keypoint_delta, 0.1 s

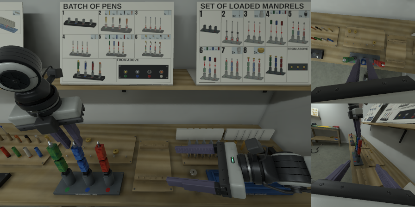R 60 366 259, -89 34 29, 31 0 95, 100. L -251 319 299, -7 96 27, 97 0 25, 22. Base. Head 4 31. Camera 1366, 0 52 86, 100 0 0

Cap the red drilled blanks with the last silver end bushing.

R500500500 L499482503500500500500500499
